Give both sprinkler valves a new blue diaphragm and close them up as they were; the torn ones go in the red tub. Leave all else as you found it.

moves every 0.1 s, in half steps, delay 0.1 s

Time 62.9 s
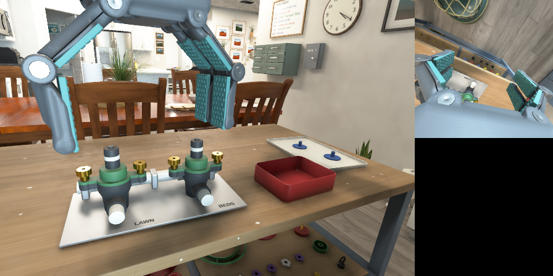C518 R489513296500600500417500445112e567443387

hold
R495502503500510500500
R486502511500526500460
R472506521500550500460
R460508530500572500460
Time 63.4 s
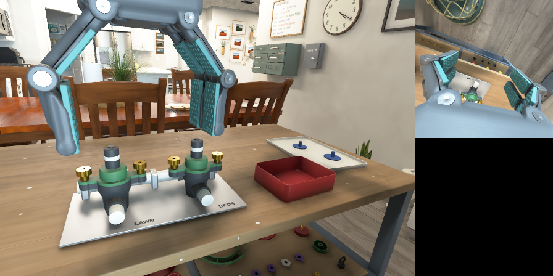C518 R487513298500600500410500457092e567443386

R453510536500584500460
R450510542500590500463
R449510547500592500500
R451510548500592500500
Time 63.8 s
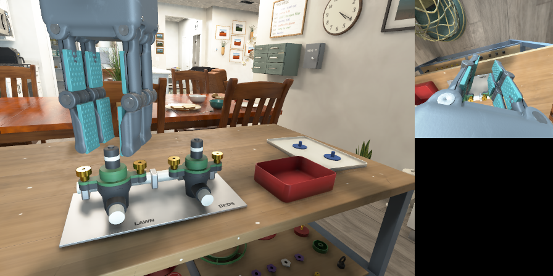C518 R477516307501600500402501519031e567439383

R450510549502592501500e498476477
R451510551502592501500e496476476
R453510552502592501500e495482478
R453510555502594501500e493484477
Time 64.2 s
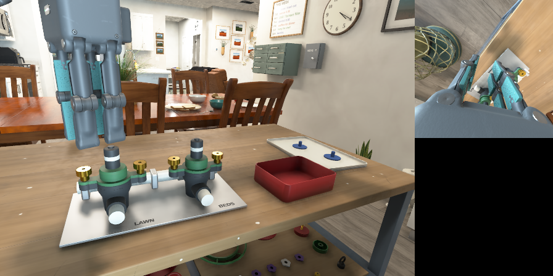C518 R466518317501600500436500577031e566435379

R456510554500594500500e493486477
R459510554500594500500
R460510555502594501500
R462510557502592501500
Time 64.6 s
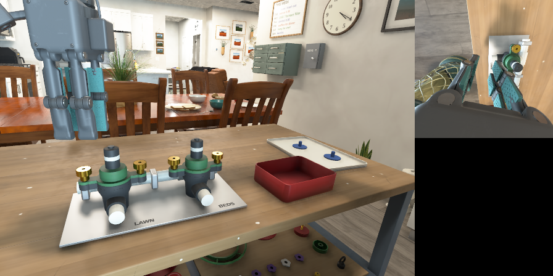C518 R456520329501600499502501600031e564432374

R463510555502592501500
R467510553502594501500e487516497
R468510552502594501500e487522503
R470512553500592500500e487528507
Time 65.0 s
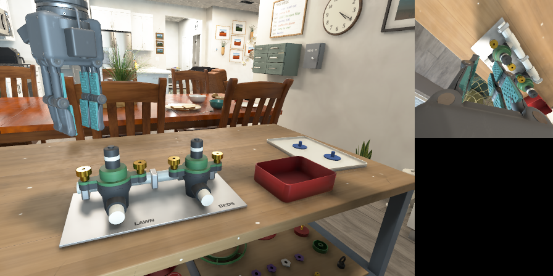C518 R449522341500600499566500575031e561433371

R472516547500586500500e485530506
R476524540503578500500e486538511
R484532526503556500500e487534510
R493534512502526501500e492520507
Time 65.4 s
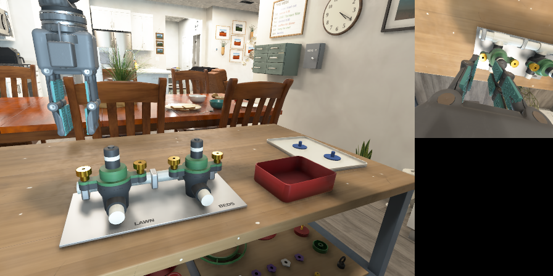C518 R443527351500600500597500524031e558441373

R499528502
hold
R500502500500500500500
hold
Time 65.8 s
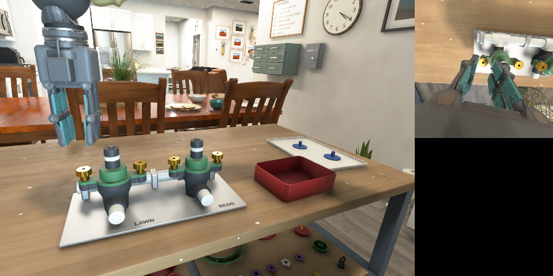C518 R442531352500600500598500517031e557444373

hold
R502500501
R499508507500502500500
R499520514500506500500
R498532512
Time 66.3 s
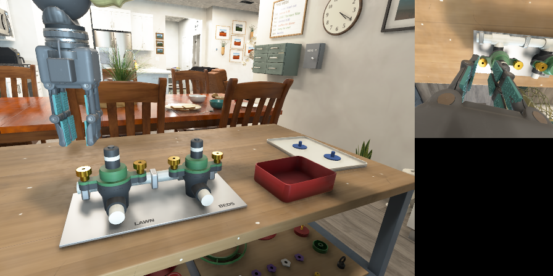C518 R442532353500600500599500517031e556444374

R499536504
R500532500
R501524498
R501514498
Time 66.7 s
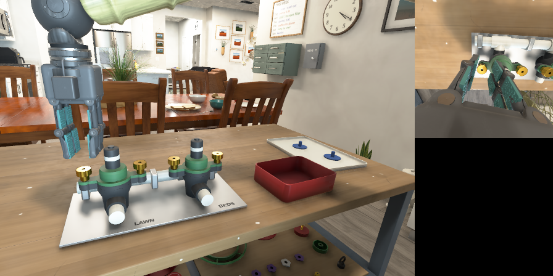C518 R442539354500600500599500515031e555448375

hold
R500500500
hold
hold
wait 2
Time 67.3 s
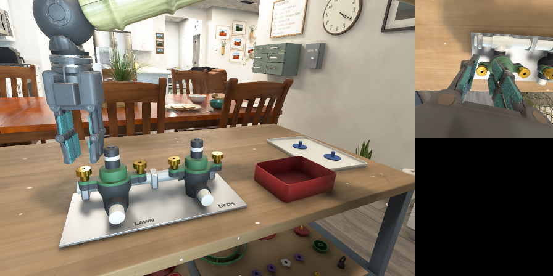C518 R442541354500600500599500515031e555449375

R500512500
R500522500
R500524500
R500518500
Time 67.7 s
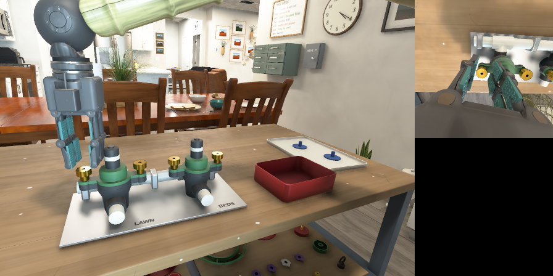C518 R442544354500600500599500515031e555450375

hold
R500502500
R500500500500500500485
hold
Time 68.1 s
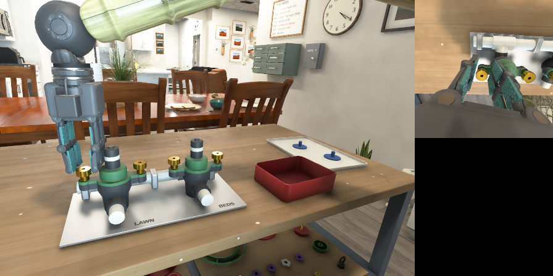C518 R442546354500600500599500515031e554451375

hold
hold
hold
hold
R495500496500454500500
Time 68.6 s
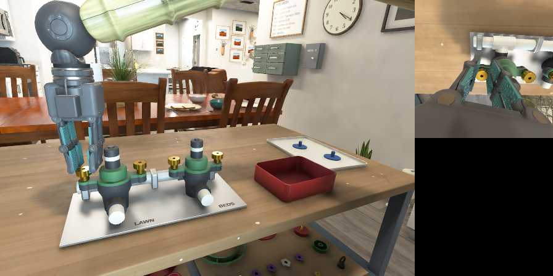C518 R442546354500600500599500515024e554451375

R489498494500408500500
R489498491499392502500
R489500491499392502504e497532513
R493500489499392502500e497526510
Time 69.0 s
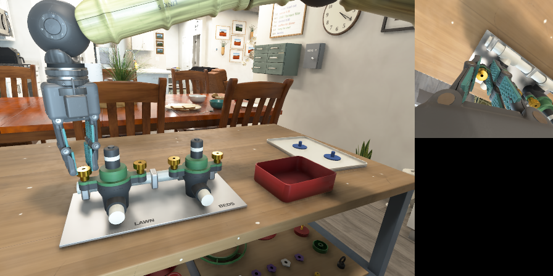C518 R440546353500600501571499570023e553456377

R494498488497390500500
R497498487497392500500
R500498487497392500500
R503498487497392500500
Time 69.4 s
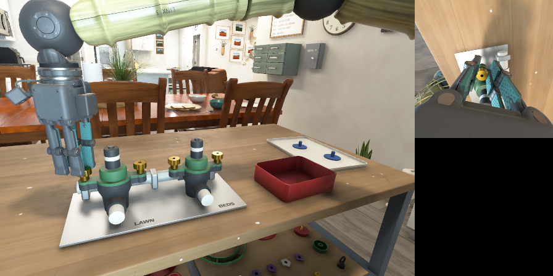C518 R439546350500600501498499600023e552462379

R506498487497392500500
R507498488498392499500
R510498490498392499500
R512498492498392499500
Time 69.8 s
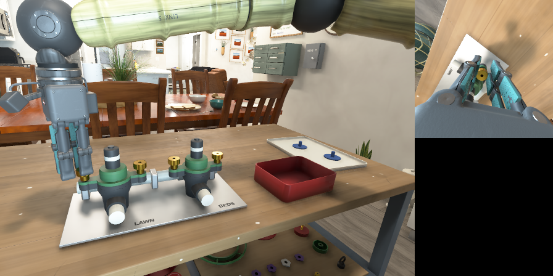C518 R440546348500600501426500567023e553468382

R512498494498392499500e509514515
R514498496498392499500e509512515
R513498500498392499500
R513498503500394500500
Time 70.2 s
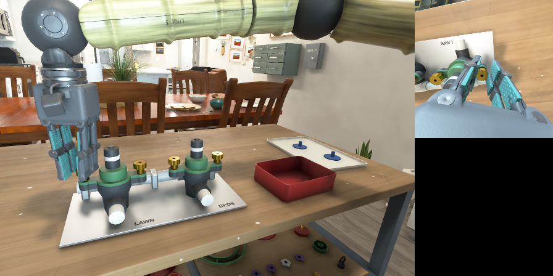C518 R443546347500600500400500493023e555471386

R512498504500412500510
R506498502500448500508
R501498498500496500500
R494498495498552499500
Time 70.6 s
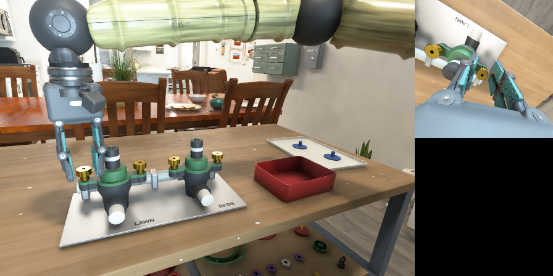C518 R445545347500600500417500445031e556474389

R489498494498590499500
R487498497501604498500
R487498500501606498500
R487498503500608500500
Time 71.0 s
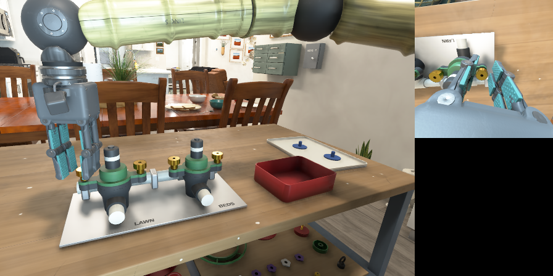C518 R442545347501600500400501507031e555472386

R488500506500608500500e494476482
R490500510502608501500
R491498508502610501500
R494500511500608500500
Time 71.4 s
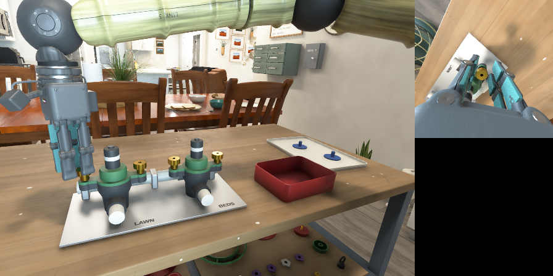C518 R440545348500600500436500577031e553467382

R494500513500608500500
R497500513500608500500
R503500513500608500500
R504498514500610500500
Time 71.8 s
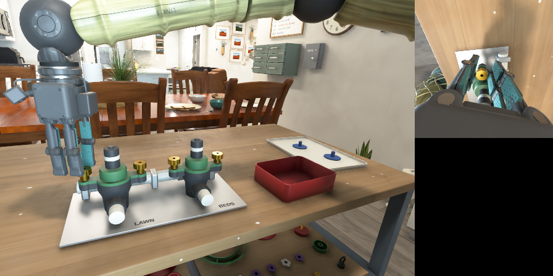C518 R439545351500600500511500599031e553463380

R507498513500608500500e503464487
R508500509500608500500
R511500506501608498500
R512502507501608498488
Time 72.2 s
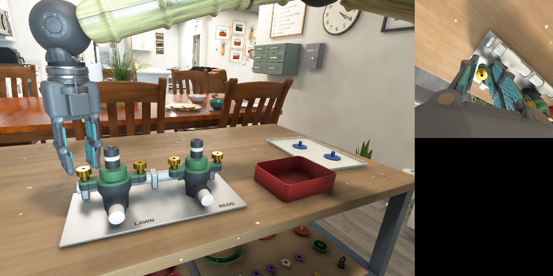C518 R440545353500600500580500560031e554456378

R511502506500582500500
R506500502500542500500
R498500499500484500500
R493500497500430500500
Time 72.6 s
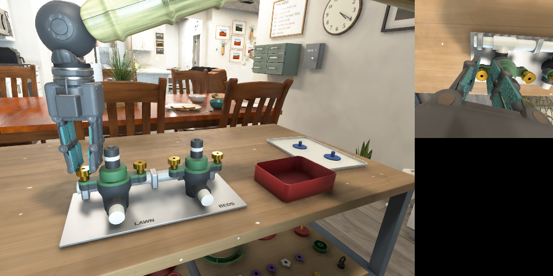C518 R442546354500600500598500517024e554451376

R489500494500400500500
R489500491500392500500
R490500490499392502500e495528509
R494500488499392502500
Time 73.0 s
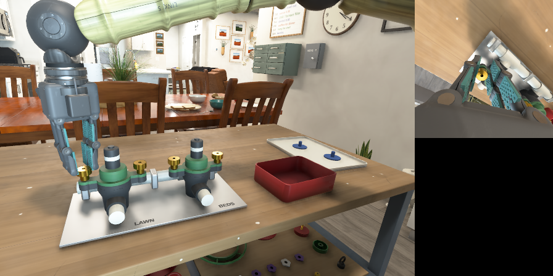C518 R440546353500600500562499578023e553458378

R496500486499390502500
R499500486497390500500
R501500486497392500500
R503500487497392500500
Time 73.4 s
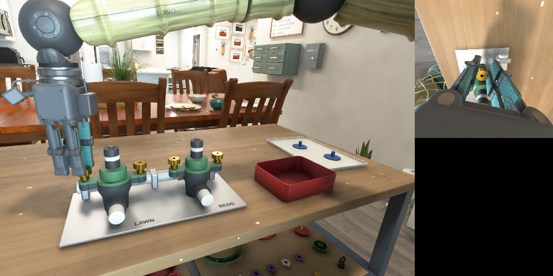C518 R439546350500600500486500599023e552463380

R507498488498390499500
R509498489498392499500
R510498490497392500500
R512498494497392500500
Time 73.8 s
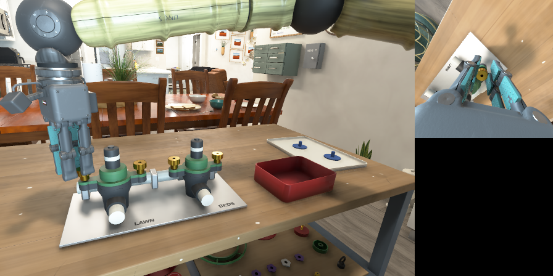C518 R440546347500600501418500558023e553469383

R514498496500392500500e509510515
R514498499500392500500
R514498501500394500500
R513498503500400500500
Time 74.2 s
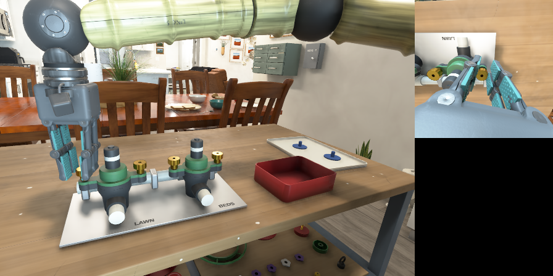C518 R443546347500600500402500481023e555472387

R507498503498436499500
R504498501500474500500
hold
hold
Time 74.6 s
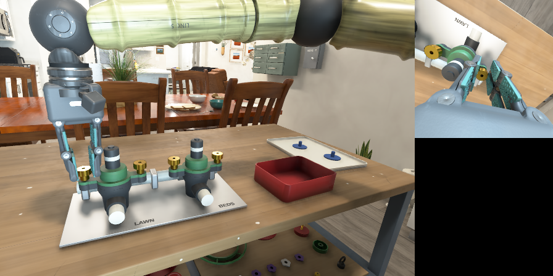C518 R445546347500600500417500445023e556474389

R501498498501498498510
R500498500501502498508
R497498497500540500500
R491496495500582500500
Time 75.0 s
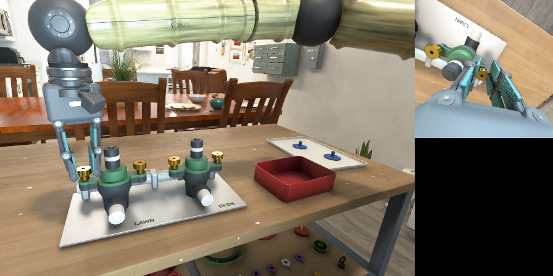C518 R444546347500600500415500448023e556474389

R488496496500602500500
R487496500500608500500
R487498503500610500500
R486500504500608500500
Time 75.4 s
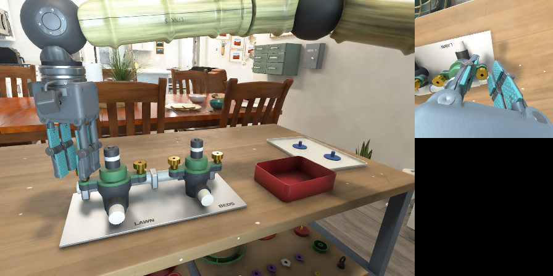C518 R442545347500600500402500521031e555471386

R488500506500608500500e492476481
R491500508500608500500
R493498512500608500500
R494500513500608500500
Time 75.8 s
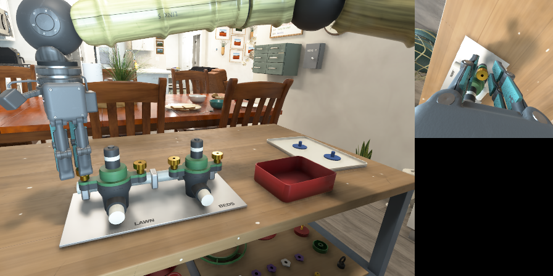C518 R440545348500600500448500585031e553467382

R497500513500608500500
R501500511501610498500
R503498513501608498500
R506498512502608501500e502466488
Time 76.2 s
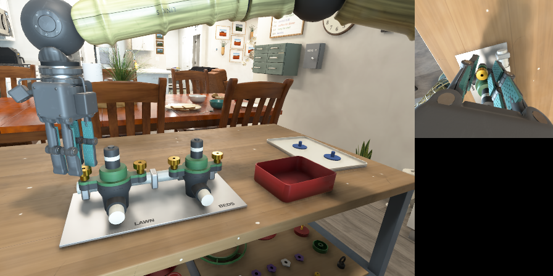C518 R439545351500600500526500597031e553463380

R508500512502608501500e506462489
R510500510500608500500e504466488
R512502507500608500500e506466487
R511502506500594500488e504470488
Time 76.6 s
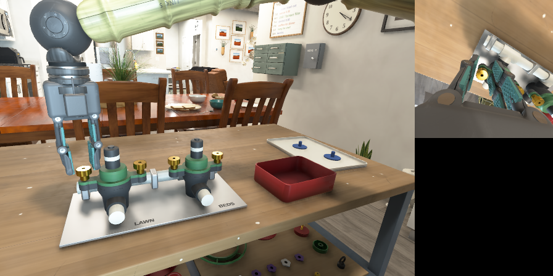C518 R441545354500600500588500548031e554456378

R507500503500554500500
R501500498500502500500
R494500498500446500500
R489500494500408500500
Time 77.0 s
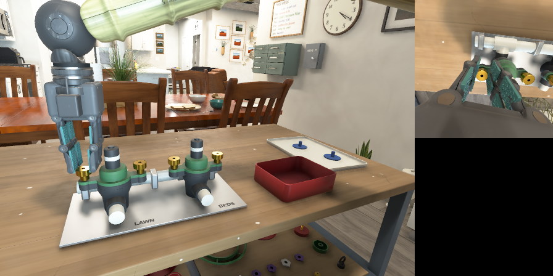C518 R442545354500600500597500525024e554452376

R488500493500392500500
R490500490500390500500
R492500488499390502500
R494500488497390500500e500526510
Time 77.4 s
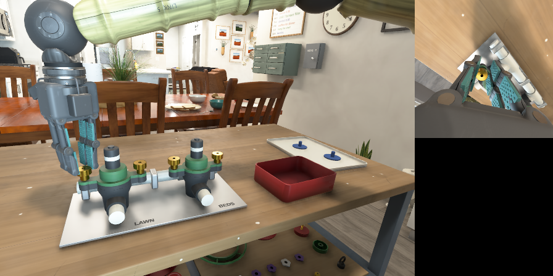C518 R439545352500600501551499586023e553459379

R499500486497390500500
R501500486499392502500
R503500487499392502500
R506500487498392499500
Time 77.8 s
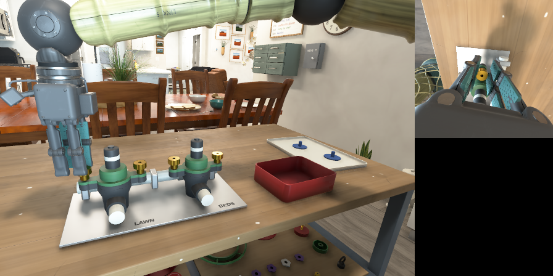C518 R439545349500600501472499596023e553464381

R509500489498392499500
R510500490498392499500
R513500493497390500500
R514500496498392499500
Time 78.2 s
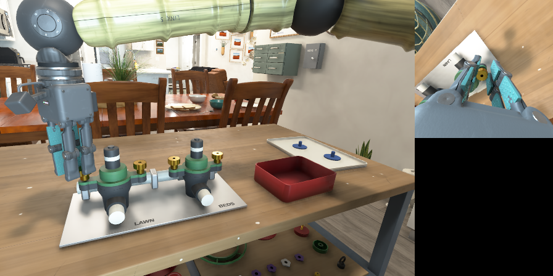C518 R441545347500600501411499546023e553469384

R514500499498392499500
R514500501498392499500
R513500503498396499510
R510500503500422500508
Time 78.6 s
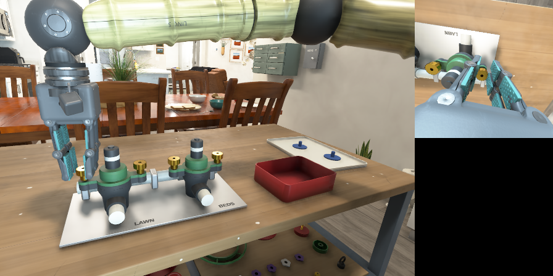C518 R444545347500600500405500468023e556474388

R504500501500460500500
R498500499501514498500e496490492
R493498497501566498500
R489496494500596500500
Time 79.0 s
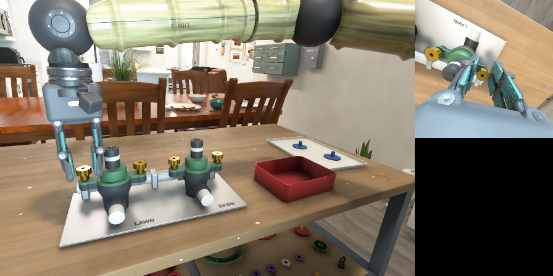C518 R444546347500600500410500456031e556474389

R487496497500606500500
R486498501500608500500
R486500504500608500500
R488500506500608500500
